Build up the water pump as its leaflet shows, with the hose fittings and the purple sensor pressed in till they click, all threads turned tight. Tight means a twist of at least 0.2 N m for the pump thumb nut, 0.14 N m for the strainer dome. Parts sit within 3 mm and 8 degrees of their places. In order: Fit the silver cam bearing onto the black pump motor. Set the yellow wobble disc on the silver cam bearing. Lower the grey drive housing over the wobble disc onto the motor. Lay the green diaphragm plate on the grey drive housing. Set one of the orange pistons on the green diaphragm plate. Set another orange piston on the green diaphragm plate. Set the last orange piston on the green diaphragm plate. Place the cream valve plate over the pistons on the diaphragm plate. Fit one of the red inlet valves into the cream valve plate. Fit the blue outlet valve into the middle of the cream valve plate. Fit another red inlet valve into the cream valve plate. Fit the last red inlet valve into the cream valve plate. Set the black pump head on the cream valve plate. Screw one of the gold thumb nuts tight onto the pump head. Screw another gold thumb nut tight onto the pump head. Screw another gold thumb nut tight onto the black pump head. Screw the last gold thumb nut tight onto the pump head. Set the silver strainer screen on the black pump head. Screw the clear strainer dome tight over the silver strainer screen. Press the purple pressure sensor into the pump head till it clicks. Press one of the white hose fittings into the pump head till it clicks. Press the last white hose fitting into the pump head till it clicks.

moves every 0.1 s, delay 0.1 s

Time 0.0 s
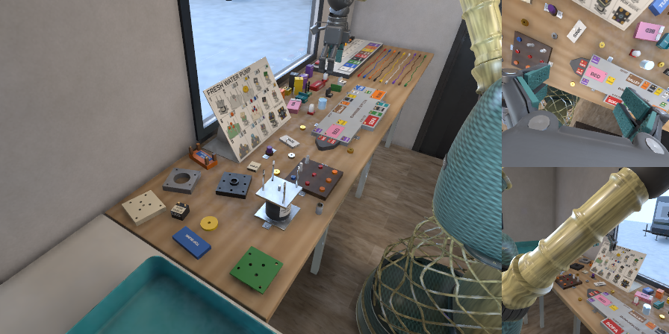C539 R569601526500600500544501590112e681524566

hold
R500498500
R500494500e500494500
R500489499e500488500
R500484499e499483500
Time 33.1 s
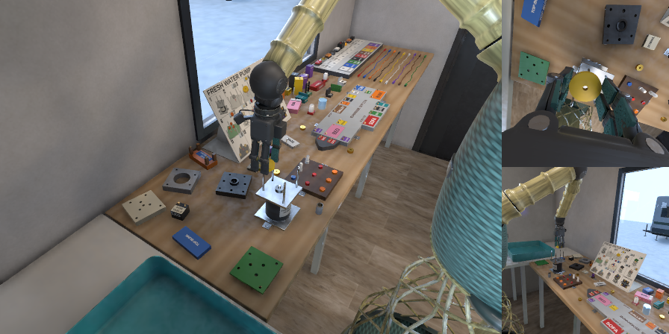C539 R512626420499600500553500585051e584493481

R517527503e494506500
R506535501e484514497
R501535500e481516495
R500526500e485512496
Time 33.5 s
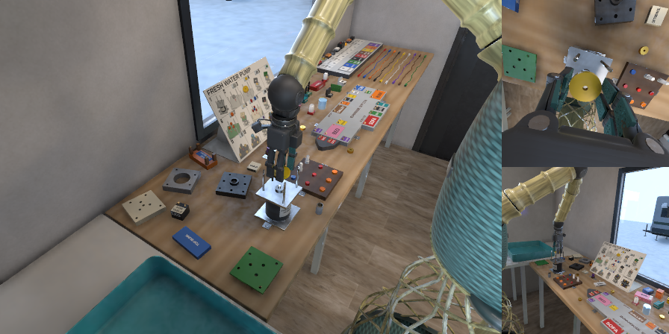C539 R519637421500600500557500582051e580496480

R500515500e491507498
R501508500e495504498
R500504499
hold
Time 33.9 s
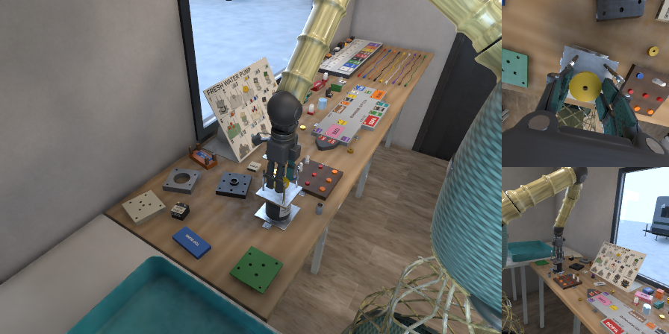C539 R519646421500600500557500582051e575500479

hold
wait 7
R500500500
R500501501
R500502501
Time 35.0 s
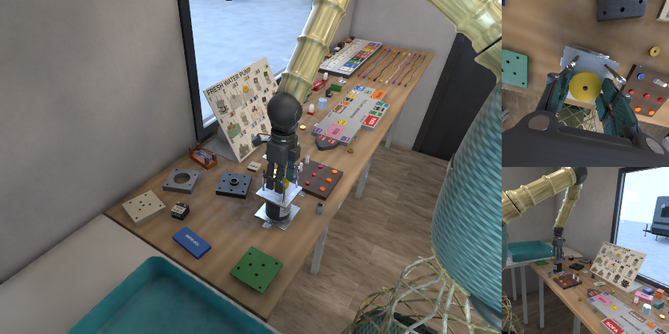C539 R518646421500600500556500583051e575500479

R500503500
R501504499
R501504499
R500504500
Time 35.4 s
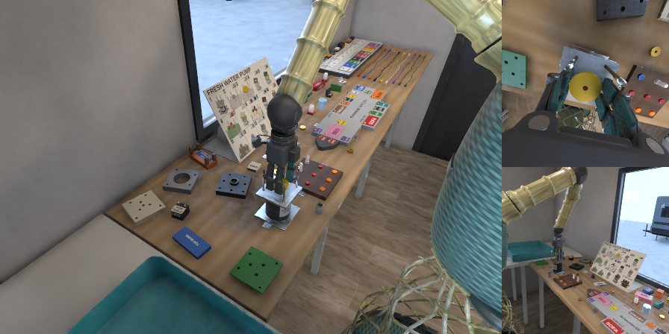C539 R519647421500600500557500582051e574501478

R500504500
R500503500
hold
hold
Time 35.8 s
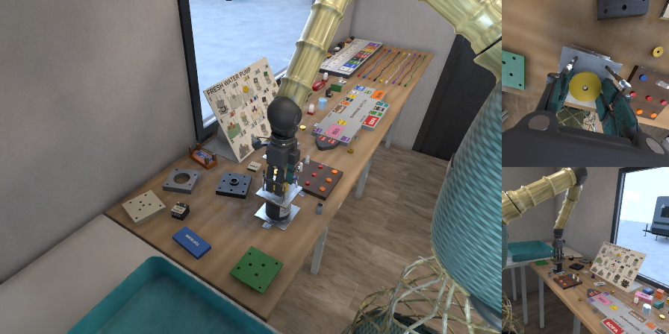C539 R519649421500600500557500582051e574502478

R500501500500500500513
hold
hold
hold
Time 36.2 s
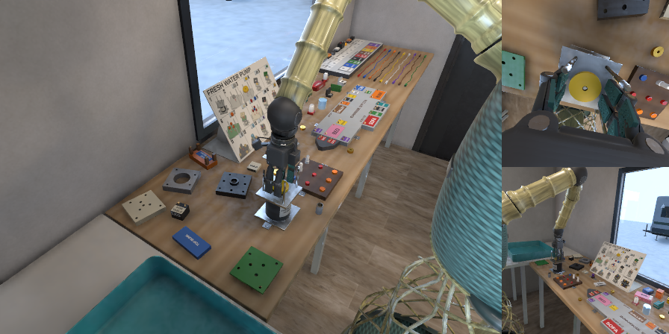C539 R519649421500600500557500582065e574502478

R500499499
hold
R500495500
R500487500e508494504
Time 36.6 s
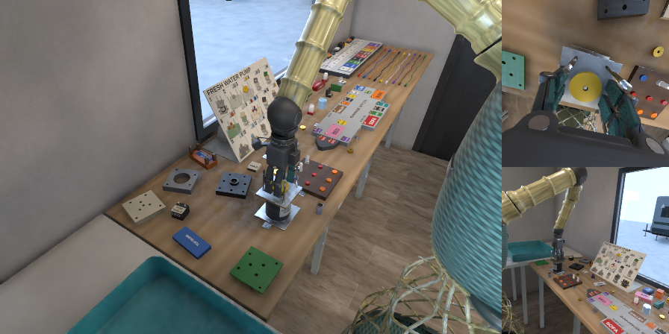C539 R518648421500600500557500583065e574501478

R500474500e515488506
R500461500e522481506
R498457500e524481506
R496463501e520486506
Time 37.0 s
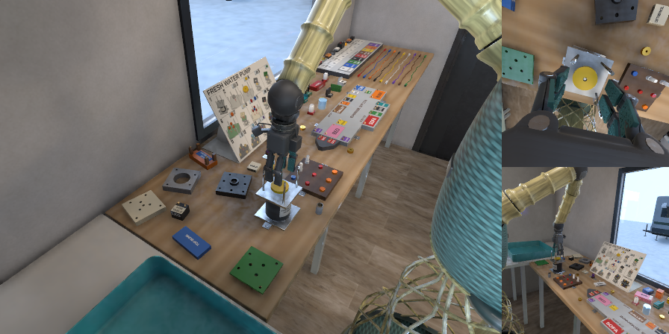C539 R518633421500600500557500582064e583494481

R484474507500499499500e510496506
R466486515500498500500e498510507
R452498522500495500500e487521507
R446506525500493500500e480529506
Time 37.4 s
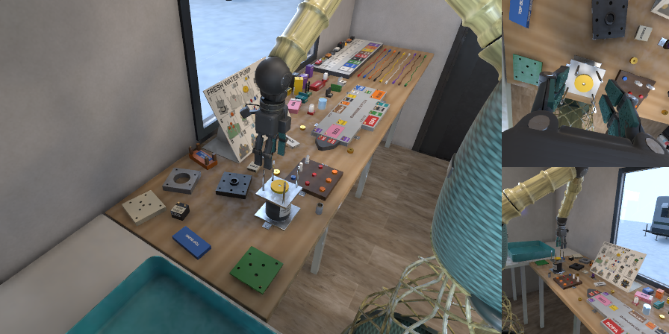C539 R505626427500600500553500585064e583497484

R444511525500492500500e476533504
R444514525500491500500e474535501
R444516524501490501500e473537499
R444518524501490501500e473537496
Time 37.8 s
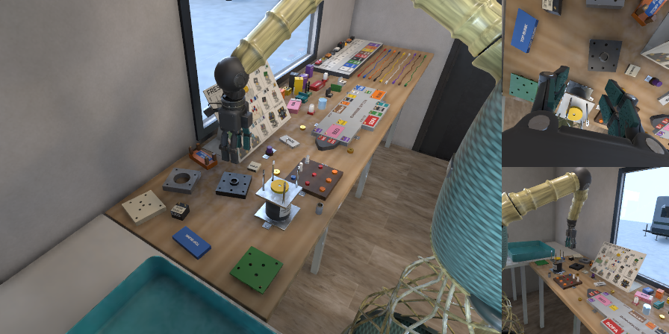C539 R481631438501600500541500591064e572513485

R445520524500491501500e472538493
R445520524500491502500e472540491
R445521524501491502500e472542488
R447521523501491501500e471543483
